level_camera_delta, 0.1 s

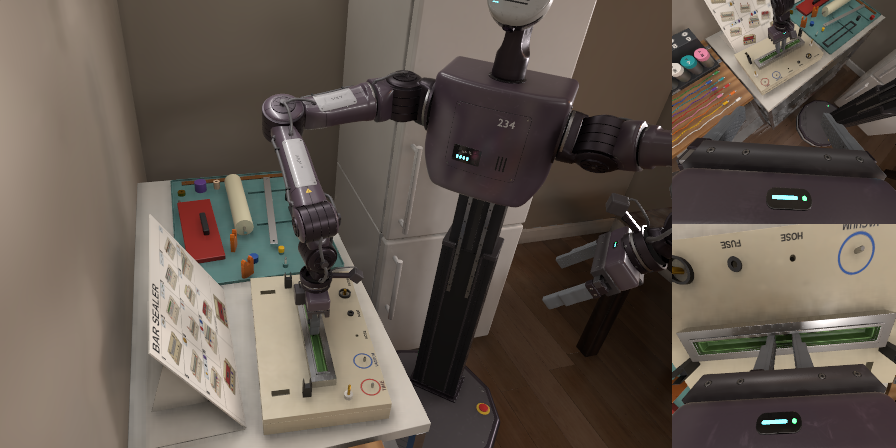R 2 865 844, 0 100 0, 18 0 -98, 23. L 402 542 653, -59 74 33, 49 0 87, 110. Base. Camera 1830, 4 57 82, 100 -6 0

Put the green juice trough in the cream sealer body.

R500501500500500500515 L500500500500500500500 B500500500
